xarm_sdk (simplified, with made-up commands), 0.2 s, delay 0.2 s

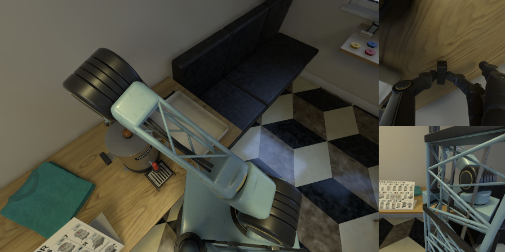R 515 661 58, 25 5 -97, -4 100 4, 17, tips 0 -22 175, 30 94 176, 0 18 177, -30 94 176. Base. Camera 5 210 924, 51 4 -86, 8 -100 0
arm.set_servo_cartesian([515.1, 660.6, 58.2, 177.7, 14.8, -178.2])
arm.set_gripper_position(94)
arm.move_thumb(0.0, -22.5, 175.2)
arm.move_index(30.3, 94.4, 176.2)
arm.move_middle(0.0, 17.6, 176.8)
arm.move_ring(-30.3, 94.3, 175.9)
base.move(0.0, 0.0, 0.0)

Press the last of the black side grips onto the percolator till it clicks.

arm.set_servo_cartesian([506.1, 665.8, 37.4, 177.7, 14.8, -180.2])
arm.set_gripper_position(12)
arm.move_thumb(0.0, -15.5, 173.2)
arm.move_index(30.3, 94.0, 176.4)
arm.move_middle(0.0, 8.6, 173.8)
base.move(0.2, 0.0, 0.0)
